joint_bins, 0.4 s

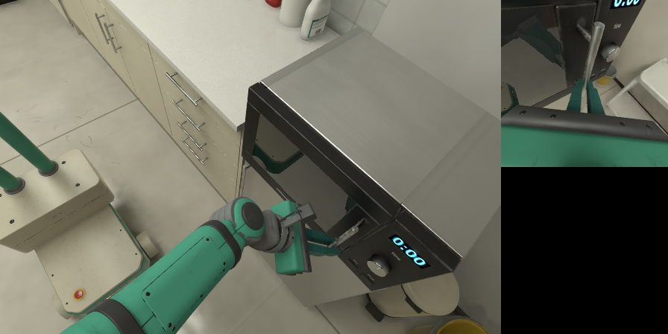R joints -2 103 -118 106 -150 42 -84, 585 557 959, 49 62 -61, 79 -62 0, 12. Camera 548 283 1556, -33 38 -86, 65 75 9

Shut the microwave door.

127 128 128 128 128 128 127 79
